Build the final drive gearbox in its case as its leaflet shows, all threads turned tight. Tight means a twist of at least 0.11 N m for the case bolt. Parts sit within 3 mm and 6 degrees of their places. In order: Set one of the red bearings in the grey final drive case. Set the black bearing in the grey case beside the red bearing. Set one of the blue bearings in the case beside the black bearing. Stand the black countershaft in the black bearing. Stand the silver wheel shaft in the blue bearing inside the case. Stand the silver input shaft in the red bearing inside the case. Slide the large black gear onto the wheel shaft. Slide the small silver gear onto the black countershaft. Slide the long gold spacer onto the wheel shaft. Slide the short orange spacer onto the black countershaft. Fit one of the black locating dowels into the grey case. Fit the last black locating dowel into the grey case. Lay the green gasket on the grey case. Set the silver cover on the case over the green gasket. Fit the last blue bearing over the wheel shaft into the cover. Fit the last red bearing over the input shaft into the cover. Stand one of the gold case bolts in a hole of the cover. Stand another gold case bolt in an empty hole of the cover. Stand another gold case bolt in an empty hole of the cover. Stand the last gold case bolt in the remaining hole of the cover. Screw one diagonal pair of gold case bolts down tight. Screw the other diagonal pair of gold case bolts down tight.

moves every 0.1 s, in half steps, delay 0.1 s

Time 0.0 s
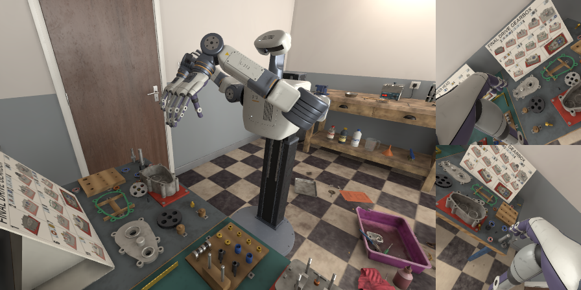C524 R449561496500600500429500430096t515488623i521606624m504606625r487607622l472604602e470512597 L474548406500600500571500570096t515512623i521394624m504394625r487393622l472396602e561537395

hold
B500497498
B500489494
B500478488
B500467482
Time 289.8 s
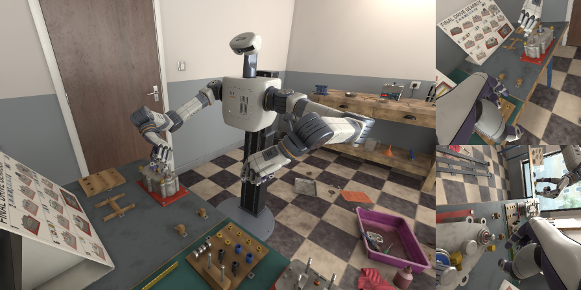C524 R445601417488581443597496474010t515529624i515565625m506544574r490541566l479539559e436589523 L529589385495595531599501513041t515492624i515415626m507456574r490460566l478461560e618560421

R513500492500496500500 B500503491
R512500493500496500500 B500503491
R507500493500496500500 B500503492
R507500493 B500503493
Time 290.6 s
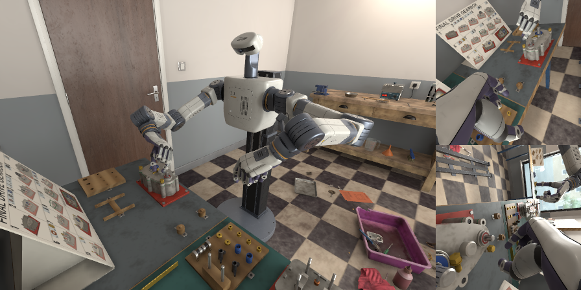C524 R445601417488581443597496475010t515529624i515565625m506544574r490541566l479539559e439587522 L523589384497595531600501508041t515492624i515415626m507456574r490460566l478461560e614560416

B500501497
hold
R503500499
R502500501500498500500
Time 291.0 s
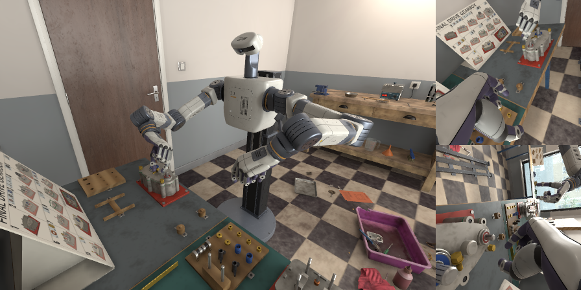C524 R444601417488581443597496474010t515529624i515565625m506544574r490541566l479539559e440587523 L522589384497595531600501508041t515492624i515415626m507456574r490460566l478461560e613560415

R500500500
hold
hold
hold
Lt500501500i500498500
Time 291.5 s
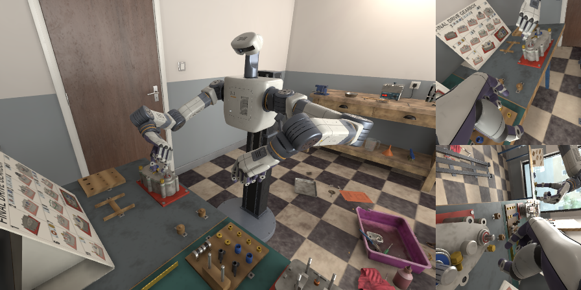C524 R445601417488581443597496475010t515529624i515565625m506544574r490541566l479539559e440587522 L522589384497595531600501508041t515492624i515415626m507456574r490460566l478461560e613560415

Lt500506500i500493500
Lt500514500i500486499
Lt500517499i501486499
Lt500514498i501488498
Li500493499
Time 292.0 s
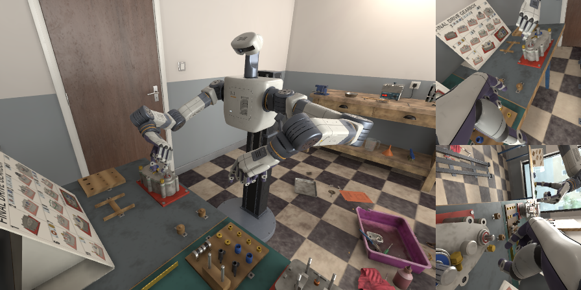C524 R445601417488581443597496475010t515529624i515565625m506544574r490541566l479539559e440587522 L522589384497595531600501508064t515507624i515400625m507456574r490460566l478461560e613560415

Li500496499
hold
Lt500501500
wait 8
R483496515506506499500 L477504513497492501500t500489502i500510502
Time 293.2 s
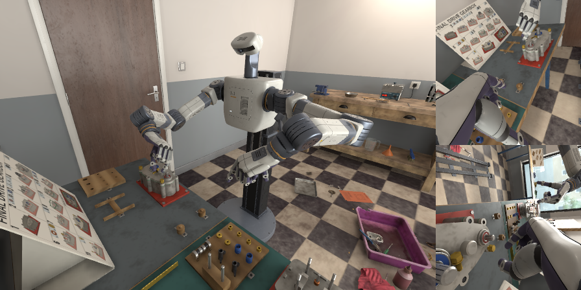C524 R445601417488581443597496475010t515529624i515565625m506544574r490541566l479539559e440587522 L522589384497595531600501508072t515512623i515394624m507456574r490460566l478461560e613560415

R463492533512512496500 L452508528496486499500t500484500i500517499
R443486551518518495500 L429512543494478498500t500485499i500516497
R434486561522520493500 L416512552491474499500t500490494i500513489
R429484565525524493500 L408514556489472498500t500489487i500512484
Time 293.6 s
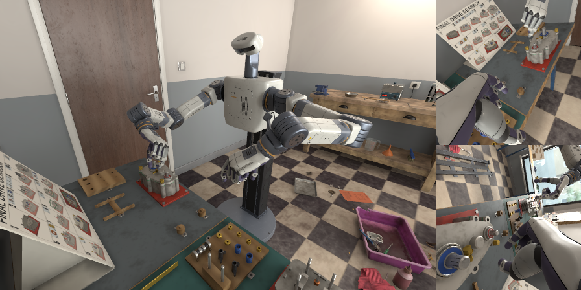C524 R438599423486585450594497467010t515529624i515565625m506544574r490541566l479539559e436586526 L514591389495596528599500517049t515498624i515411623m507456574r490460566l478461560e611560414

R426482568526524491500 L406514557489470498500t501489485i501511487
R424482569525526488500 L403516557491468496500t501490488i501503493
R422484568525526485500 L403516557491468496500t500495494i500502499e419500481
R422484568523524487500 L403516557491470496500i500501500
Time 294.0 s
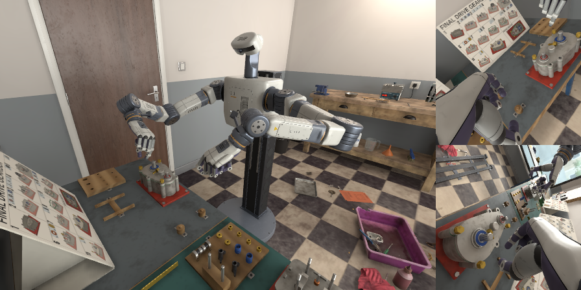C524 R422596438485594468587498451010t515529624i515565625m506544574r490541566l479539559e430581532 L494594400492598519593500537029t516484609i516424608m507456574r490460566l478461560e601562411

R424484569523524487500 L403516557491470496500t500498499
R425486567522524486500 L404516555491468496500t500499500
R426488566520524485500 L404514555492468494500
R433494559517522485500 L404514555492470494500e370498513
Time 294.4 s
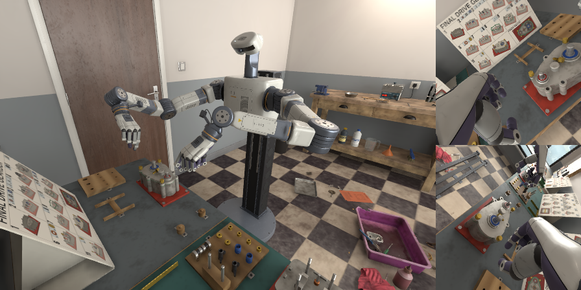C524 R404593454492599489575499434010t515529624i515565625m506544574r490541566l479539559e424573538 L471598412492599510581500559026t516481606i516425608m507456574r490460566l478461560e573563408

R442498550515518489500 L403518557492470494500e368496523
R459508535511514491500 L405518554492470494500e366498537
R474514524507510493500 L408518553493470493500e368496548
R488516511 L418518548493474493500
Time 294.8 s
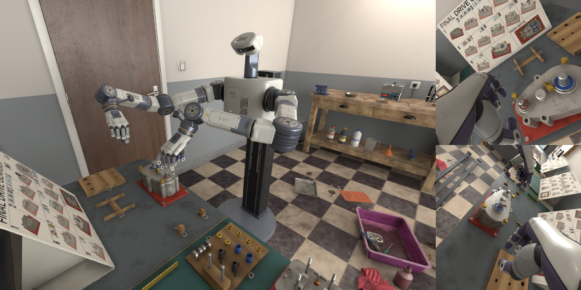C524 R394593463499600498567500426010t515529624i515565625m506544574r490541566l479539559e423569539 L453601422495600505568500573026t516481607i516425608m507456574r490460566l478461560e552563412

L430520542495478494500
L451526529498484496500
L470528516498488499500
L488518507498494499500
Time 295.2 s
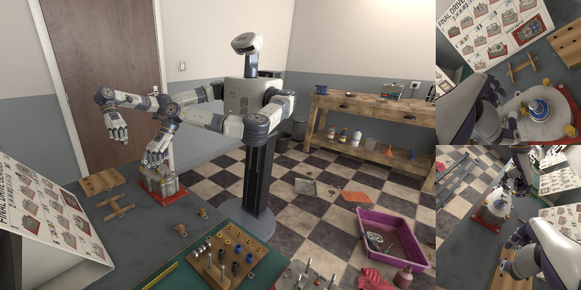C524 R392595465500600500566500425010t515529624i515565625m506544574r490541566l479539559e423569540 L438605431500600501555500583026t516481607i516425608m507456574r490460566l478461560e531563422

L496506502
hold
hold
L501514503
L501528503500502500500
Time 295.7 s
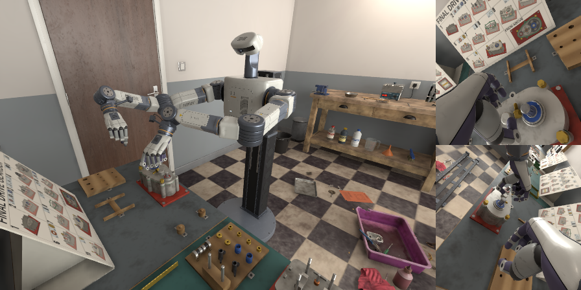C524 R393595465500600500566500425010t515529624i515565625m506544574r490541566l479539559e423570540 L437608431500600500553500585026t516481607i516425608m507456574r490460566l478461560e529564424

L501534503500504500500
L500530500500504500500
L500522500
L500516500500502500500
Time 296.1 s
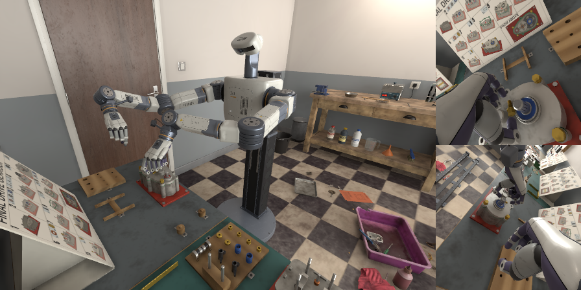C524 R393595464500600500566500425010t515529624i515565625m506544574r490541566l479539559e423570540 L437614432500600500555500584026t516481607i516425608m507456574r490460566l478461560e529568424

hold
hold
hold
L500502500
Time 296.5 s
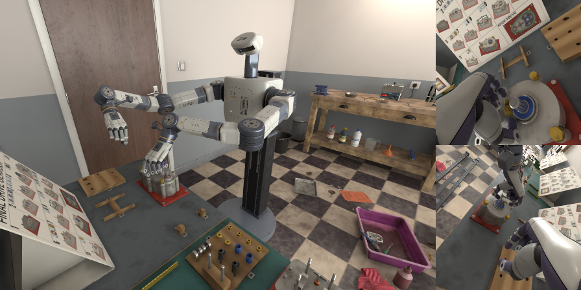C524 R393595465500600500566500425010t515529624i515565625m506544574r490541566l479539559e423570540 L437616432500600500556500583026t516481607i516425607m507456574r490460566l478461560e530569424

hold
L502504501
hold
hold
